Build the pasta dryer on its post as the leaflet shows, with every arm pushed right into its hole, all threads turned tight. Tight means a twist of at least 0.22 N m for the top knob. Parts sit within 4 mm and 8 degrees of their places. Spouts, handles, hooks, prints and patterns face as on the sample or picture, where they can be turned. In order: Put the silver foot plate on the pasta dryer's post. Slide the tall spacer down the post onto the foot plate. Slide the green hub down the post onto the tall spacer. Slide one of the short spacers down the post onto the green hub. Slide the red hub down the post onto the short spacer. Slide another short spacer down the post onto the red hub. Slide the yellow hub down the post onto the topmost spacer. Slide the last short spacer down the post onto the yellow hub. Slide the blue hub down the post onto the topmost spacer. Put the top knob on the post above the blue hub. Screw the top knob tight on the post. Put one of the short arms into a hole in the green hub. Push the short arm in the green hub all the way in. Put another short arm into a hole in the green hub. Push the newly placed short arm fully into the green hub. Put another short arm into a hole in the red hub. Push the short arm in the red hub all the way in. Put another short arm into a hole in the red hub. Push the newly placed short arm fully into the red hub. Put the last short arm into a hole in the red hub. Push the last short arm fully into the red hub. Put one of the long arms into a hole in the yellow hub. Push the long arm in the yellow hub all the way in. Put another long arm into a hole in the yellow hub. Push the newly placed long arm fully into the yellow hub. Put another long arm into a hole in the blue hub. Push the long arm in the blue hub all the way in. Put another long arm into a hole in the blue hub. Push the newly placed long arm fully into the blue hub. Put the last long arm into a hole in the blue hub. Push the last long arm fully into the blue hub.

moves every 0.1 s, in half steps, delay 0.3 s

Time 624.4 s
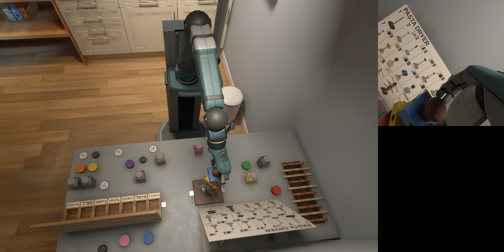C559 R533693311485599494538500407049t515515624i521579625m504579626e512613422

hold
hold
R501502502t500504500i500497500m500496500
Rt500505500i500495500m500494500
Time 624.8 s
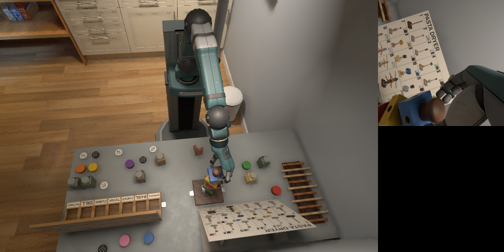C559 R533692311474595483555500416049t515515624i521579625m504579626e512612424

Rt500505500
Rt500504500i500495500m500494500
Rt500504500i500495500m500494500
Rt500504500i500495500m500494500
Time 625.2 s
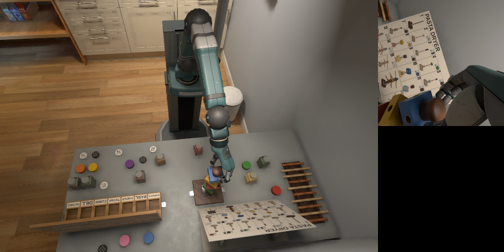C559 R533693311474595483555500416041t515518625i521575625m504574626e512612424

Rt500500499i500495500m500494500
Rt500499500i500501500m500497500
R500500500503506497500t501514497i500493498m500496498
R497498499505512492500t503528493i499485496m500493497
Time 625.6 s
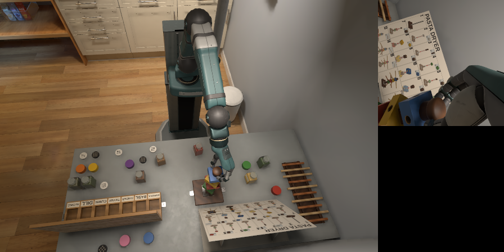C559 R533693311474595483555500416033t515521625i521571625m504568626e512612424

R497498499506518487500t503529491i499483495m500491496
R499498496507520484500t503526492
R497498497507522484500t505529490i499482494m501490496
R497498497508520486500t507532489i499480494m501489496
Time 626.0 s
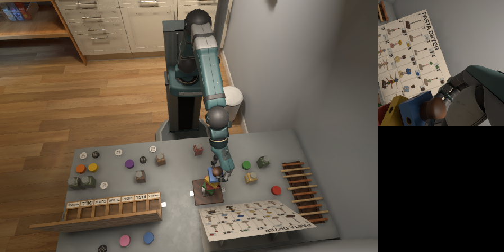C559 R533693311477596487550500414030t514523624i521569625m504567625e512612423

R497498497506520487500t508534488i499480493
R497498497504520488500
R495498498503520486500t510534487
R495498498503522486500
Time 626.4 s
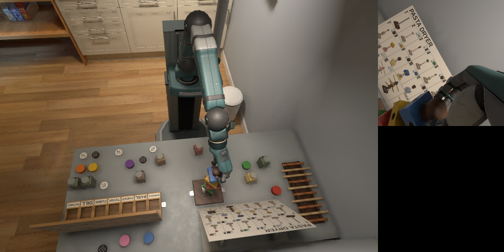C559 R534693311485599495538501407029t511523624i522568625m504567625e512613422

R495498498502522484500
R495498498502522484500t513533488m501488496
R495498498502522484500
R495496498501522485500t515533488i497480493m501488495
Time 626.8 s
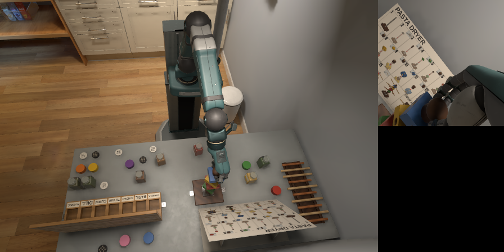C559 R533693311494600499524500403028t509524623i523567625m503567625e511613422

R497494499501522485500
R497494499500524483500t515532488i498480493m500491496
R496492500499520485500
R496492500498516490500
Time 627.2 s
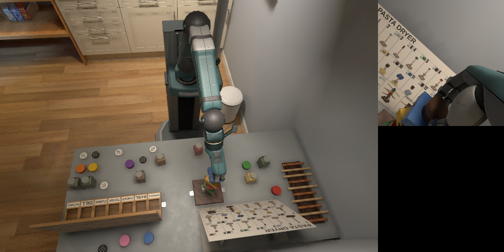C559 R533694311505600501510500400025t509526623i522567625m504565625e511613422

R497490499500510494500t517532488
hold
hold
Rt519532488i497479492
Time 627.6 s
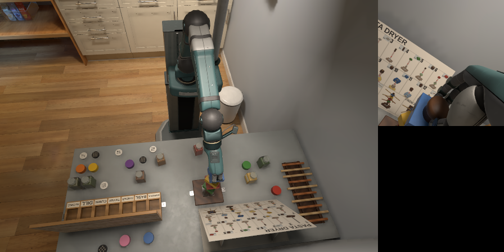C559 R533694311513599500498501400024t509527623i522567625m503564624e511613422

hold
hold
hold
hold
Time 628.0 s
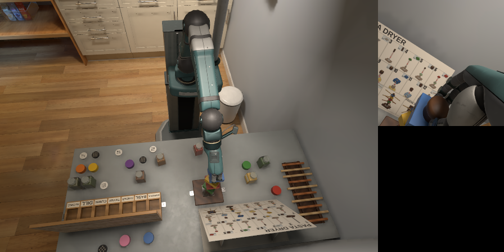C559 R533694311514599500497501400024t509527623i521567625m503564624e511613423

Rt518532487m501493497
hold
hold
R503498501500500500500
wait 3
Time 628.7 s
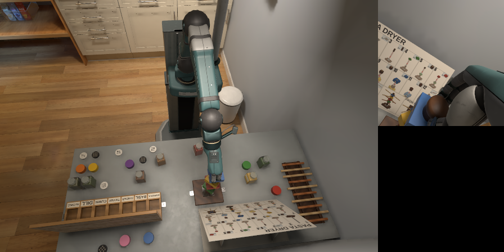C559 R533694311514599501497501400024t512526623i520567625m504563624e511613422

Rt511527490i501482494m500494498
Rt505513497i500492498m500497499
Rt500499500i500501500m500501500
Rt500498500i499502500m500503500
Rt500496500i499504500m500504500
Rt500489500i500511500m500512500
Rt499489500i501513500m501514501
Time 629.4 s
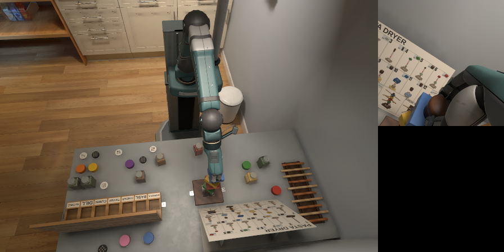C559 R533695311514599500497501400027t516525624i519569625m503565624e511613422

R498500501t499493500i502508500m501511501
R498502501t499498500i502500500m501503500
Rt499501500m500499500
hold
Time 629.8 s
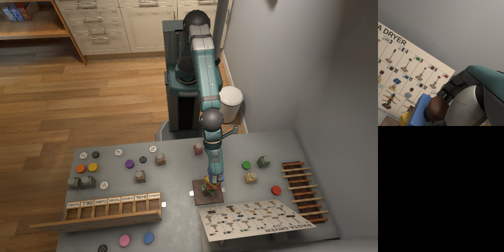C559 R533694311514599500497501400049t516515624i519580625m504578625e511613422

hold
R502500499
hold
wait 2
R497494499498492505500
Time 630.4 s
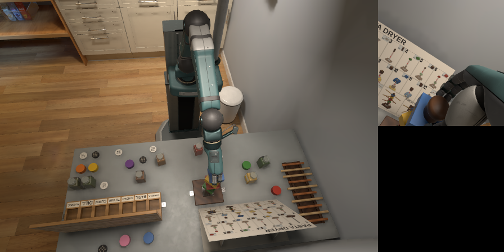C559 R533694311514599501497501400048t515515624i521578625m504578625e511613422

R499488496497482514500
R500488496495470521500
R503496497496460527500
R504500499493456531500
R504500500491454531500
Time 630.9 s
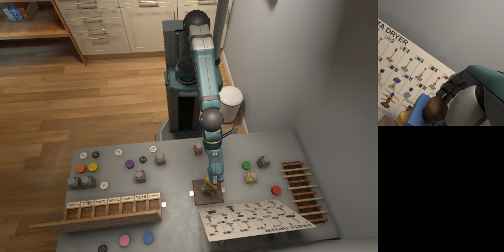C559 R533693311510600500503500400048t515515624i521578625m504578625e511613422

R506498504488456530500
R506500504487460528500
R506500504490468523500
R503502503493478516500
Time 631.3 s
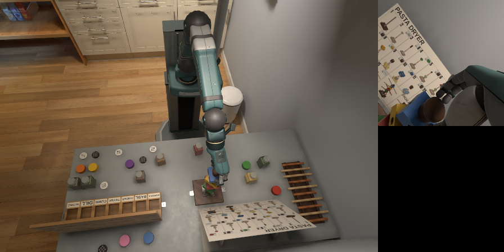C559 R532693310489599495532499405048t515515624i521578625m504578625e511613422

R503500501497488508500
hold
R500500500
hold
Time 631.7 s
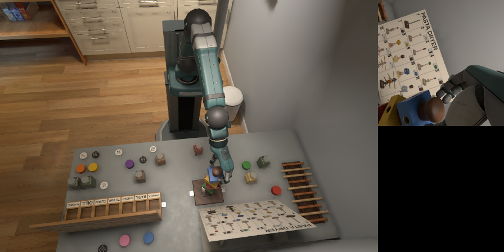C559 R533692311475595483553499415048t515515624i521578625m504578625e512612424

R500502500500500500500t500505500i500495500m500496500
R501506502
R501510502m500496500
R501508502502500499500t500504500i500496500m500496500
Ri500496500m500496500
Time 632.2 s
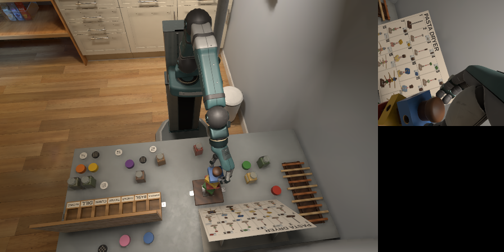C559 R533693311474595482555499416044t515517624i521576625m504576625e512612424

Rt500503500i500496500m500496500
Rt500503500i500496500m500496500
Rt500504500i500496500m500496500
Rt500499500i500496500m500496500
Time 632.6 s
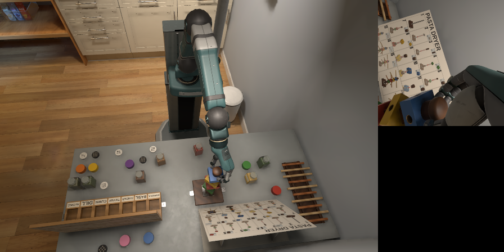C559 R533694311474595483555500416036t515521624i521572625m504572625e512612423

R499496498501504497500i500501500m500496500
R497494497502510493500t500501500i500499500m500501500
R497496499506516489500t501516497i500492498m500497499
R497500499508520486500t503530491i499482495m500493497
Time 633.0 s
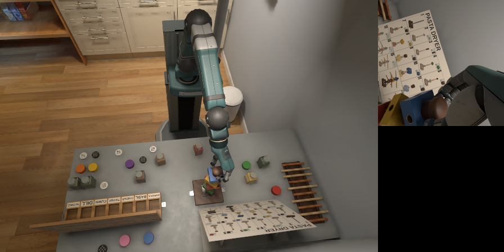C559 R533694311474595483555500416030t515522624i521568625m504568625e512612423

R497502499508520486500t504538485i499476491m501488495
R499500498508520486500t505536486
R499498498506516489500t506536486i499476491m501489496
R499498498503512492500t507535486
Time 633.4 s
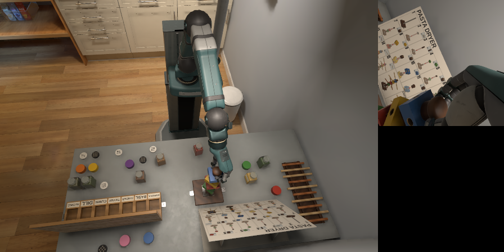C559 R533694311480597489546500411027t514524624i521567625m504566625e512613423

R499498498t508535486
Rt509535486
hold
hold
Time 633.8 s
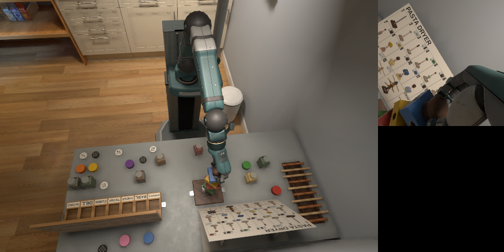C559 R533694311487599495535500406024t511526624i522566625m504564624e512613422

R499498498501504497500
R499498498502510495500t510535486
R499498498503514490500
R499498498504518488500t512535486
R499498498504518488500
R499496496502518489500
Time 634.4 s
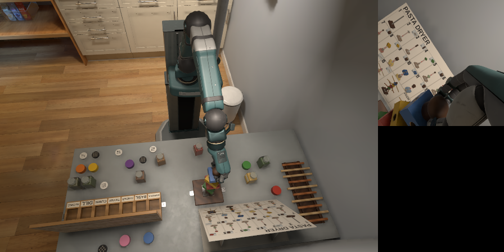C559 R533694311489599496532500405024t511526624i522566625m504564624e512613422

R499494498501514491500
R499494498502510493500t513535485
R499494498500506496500
hold
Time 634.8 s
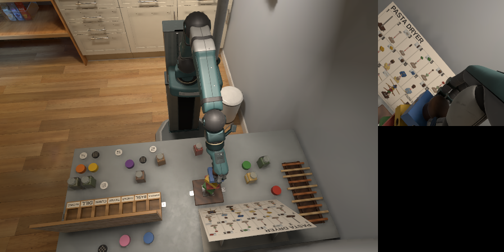C559 R533695311497600499521500402023t512526623i522565625m504563624e511613421

hold
R501492497501504497500
R501492497502510495500t514535486
R499492498501514491500
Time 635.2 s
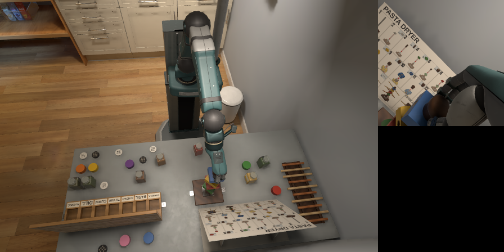C559 R533695311500600499516499401022t512527623i522565625m504563624e511613422

R499492498502518489500
R499492498501520487500t516535485i497477491m500492497
R499492496501518487500
R499492498500514489500
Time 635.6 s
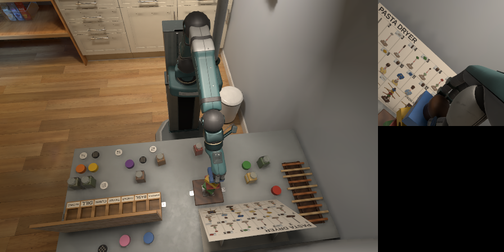C559 R533695311504600500511500401022t511527623i522565625m504563624e511613422

R499492498500512494500
hold
R499492498501504497500t518535485i501477491
hold
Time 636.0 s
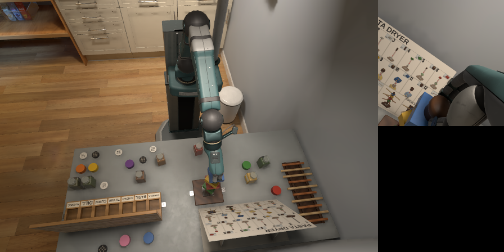C559 R533695311512599500500500400021t511528623i519565625m504563624e511613422

hold
R499488498500508496500
R499486498499514492500
R499484498499520485500t519535485
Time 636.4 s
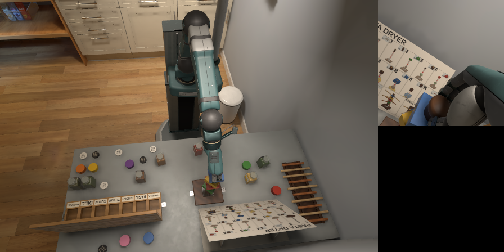C559 R533695311514599499497500400021t511528623i520565625m504563624e511613422

R497482499498522484500t508533486i499478491m501491496
R497482497498520484500
R497482497498516488500
R497482497497510493500
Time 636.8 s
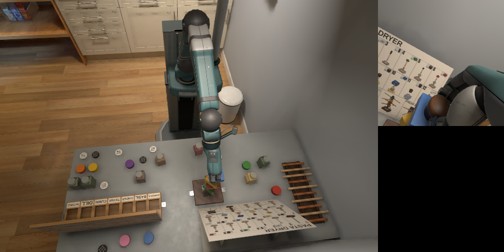C559 R533695311519598498490500400022t513527623i521565625m504564624e510612423

hold
R497482497
hold
R497482497497502499500
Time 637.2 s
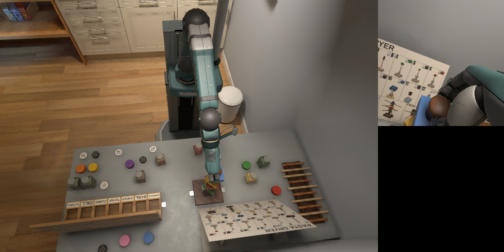C559 R533695311526596495480501402022t509528623i521565625m504565624e510612424

R495480498496506495500
R495478498496512491500t511533486
R493478498494518485500
R493476498494520483500t510533487
R494476500492518484500
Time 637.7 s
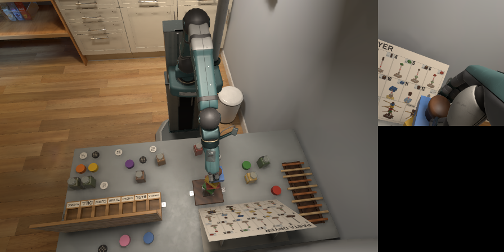C559 R533695311527596495478501402022t509528623i521565625m504565624e510612424

R496476500493512488500
R496476500495508493500
hold
hold
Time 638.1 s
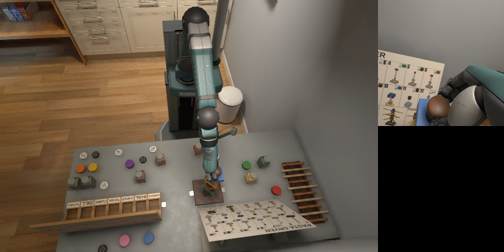C559 R533695311536593489467501405022t507528623i521565625m505565624e510611426

R499498503500500500500
hold
hold
hold
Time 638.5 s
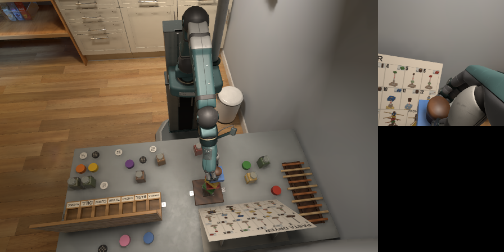C559 R533694311538592487465502406022t506528623i520565625m505565624e509611426

Rt510528490i500481493m500490497
Rt504512497i500492498m500496499
R499496503t500499500i500501500m500501500
Rt500497500i499503500m500503500
Rt500495500i499504500m500504500
Rt504487501i499512500m500513500
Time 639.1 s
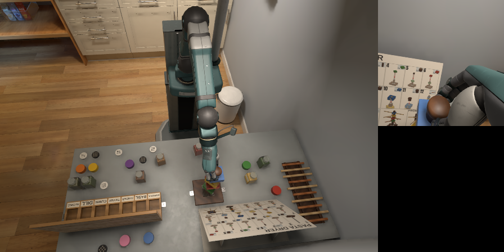C559 R533695311538592488465502406022t506528623i522566625m505565625e510611426

Rt507488501i500512499
Rt507492501i500508499m500507500
Rt505498501i501501500
Rt503500501
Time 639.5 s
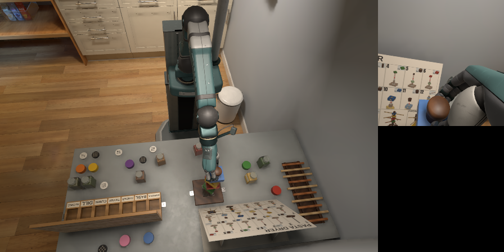C559 R533694311538592487465502406034t506522623i520572626m505572625e510611426

hold
R499492498498492507500i500499500
R498482494500480517500t501501500m499500501
R500482494504466528500
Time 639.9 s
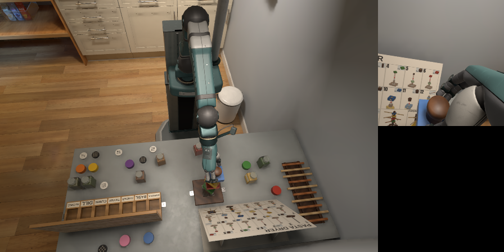C559 R533694312538592487465502406049t514515624i521579625m505579625e509611426

R503492497508456538500
R506500498505450541500
R506500498501448540500
R506498500498446539500
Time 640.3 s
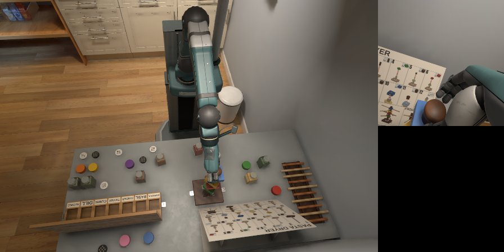C559 R533692311525597494481499402048t515515625i521578625m504579626e510611425

R509500501495446538500
R510500503490448536500
R508500503486448535500
R506500504486456531500
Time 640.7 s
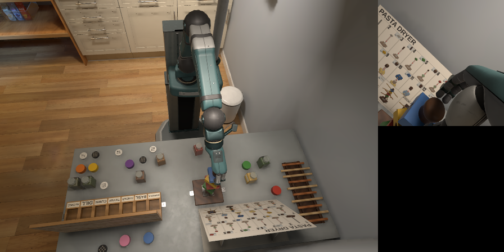C559 R533692311498600499519499402048t515515624i521578625m504579626e511613422

R503500503490468523500
R503500501494482513500
R501500502
hold
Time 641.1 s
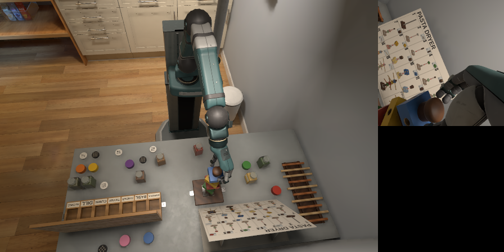C559 R533692311477596486550500414048t515515624i521578625m504579626e512612423

R500500500500500500500
Rt500504500i500496500m500496500
Rt500505500i500495500m500494500
R502500499t500505500i500495500
Rt500505500i500495500m500494500
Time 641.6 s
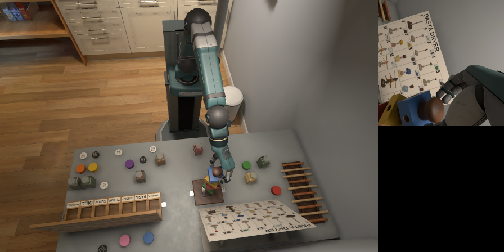C559 R533692311474595483555500416048t515515624i521578625m504579626e512612424

Rt500504500i500495500m500494500
Rt500499500i500495500m500494500
Rt500499500i500495500m500494500
Ri500500499m500494500
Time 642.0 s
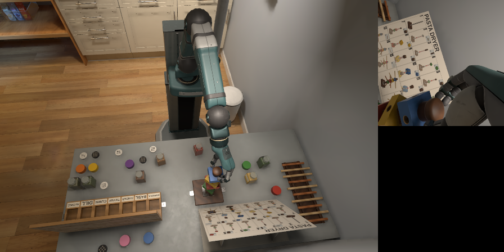C559 R533692311474595483555500416037t515520625i521573625m504572626e512612424

Ri500501500m500494500
R498500501501504497500t501505499i500496499m500498499
R498498501503510492500t502519496i499487497m501494497
R497500499506518487500t503528492i499481495m501491495
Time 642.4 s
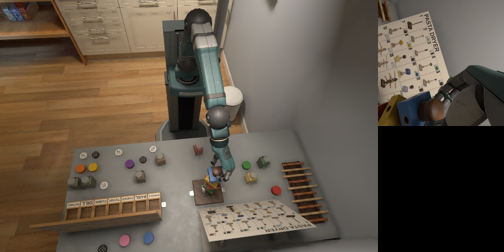C559 R534692311474595483555500416033t515519625i521569626m504565626e512612424

R497498499509522484500m501490496
R497498499509522484500t504529491i499481494m500489496
R497500499508520486500t506532489i499479493m500488495
R496500500505522485500t508536487i499478492m500487495
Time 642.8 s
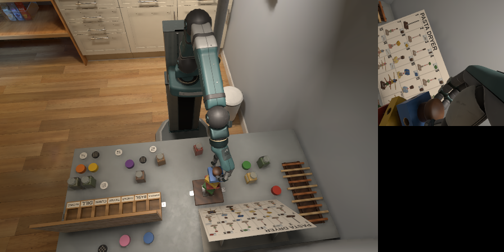C559 R533692311478597487549499413029t514522624i521568625m504564625e512612423

R496500500507524484500t510537486i499477491m501486494
R496500500505522485500i499478492
R497500499504516488500
R498500501502510493500
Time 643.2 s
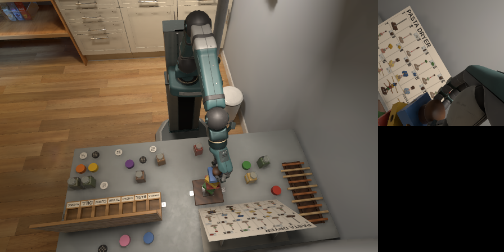C559 R534692311487599494536499407027t510523624i521566625m503564625e512613422

Rt514537486
hold
Rt515537486
hold
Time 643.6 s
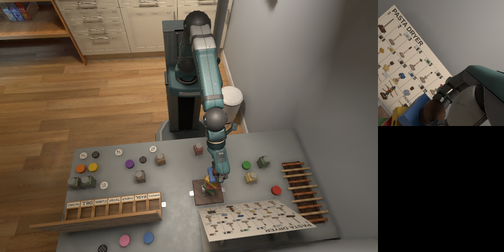C559 R533692311495600498524499403026t508523624i523565625m504564625e511613422

R501500502501504497500t516537486i497478492
R499500503502508495500
R498500501503514490500t517537485i497478491m500487495
R498500501504518488500
R498500501503520486500t519537485i496477491
R500500500503518486500
